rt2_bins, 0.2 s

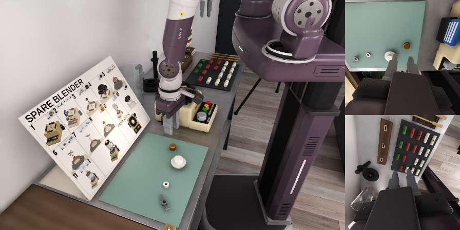R 212 -473 313, 0 0 -100, -99 -12 0, 22. L 366 170 116, -2 -1 -100, -52 -86 1, 27. Base. Camera 348 817 632, 2 -81 -58, -100 -2 -1

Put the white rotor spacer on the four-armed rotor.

0 128 128 128 128 128 128 194 132 163 112 128 127 135 181 128 128 128
